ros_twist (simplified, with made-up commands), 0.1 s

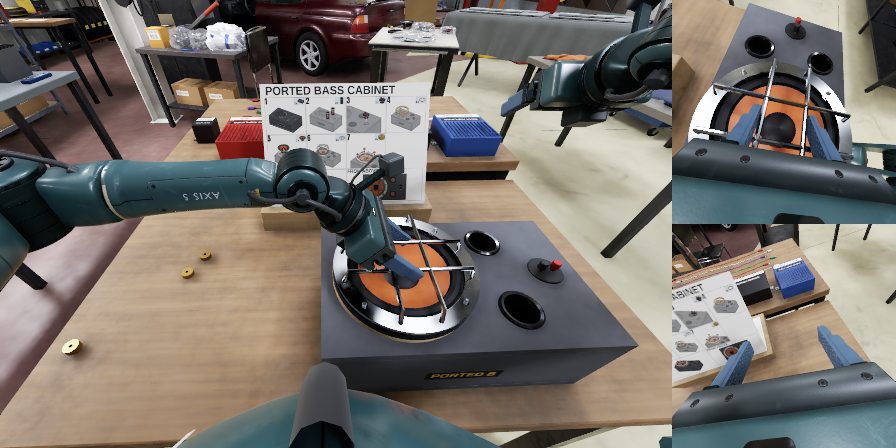R 551 -349 373, 81 -13 -57, -15 -99 3, 90. L 390 -125 210, 0 -73 -68, -100 -1 1, 62. Base. Head -2 43. Camera 113 -3 535, 74 -3 -68, -4 -100 0

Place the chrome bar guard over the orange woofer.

right_twist: {linear: {x: 0.000, y: 0.000, z: 0.000}, angular: {x: 0.00, y: 0.00, z: 0.00}}
right_gripper: {position: 0.090}
left_twist: {linear: {x: 0.001, y: 0.001, z: -0.025}, angular: {x: 0.00, y: 0.00, z: 0.00}}
left_gripper: {position: 0.051}
cmd_vel: {linear: {x: 0.000, y: 0.000}, angular: {z: 0.00}}
head: {pan: 0.00, tilt: 0.00}
